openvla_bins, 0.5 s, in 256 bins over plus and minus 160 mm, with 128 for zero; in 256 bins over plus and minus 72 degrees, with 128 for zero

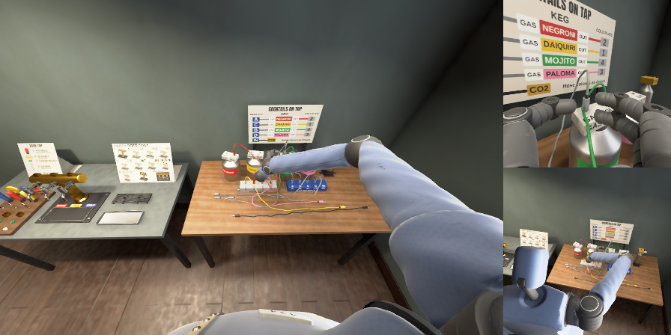R 204 -99 1123, 56 -55 62, 83 39 -41, 27, tips 0 -28 158, 15 21 159, -15 22 159. Base. Camera 971, 0 -72 -70

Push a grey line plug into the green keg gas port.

132 126 136 128 128 128 46 128 129 128 128 129 128 128 128 128 128 128 128
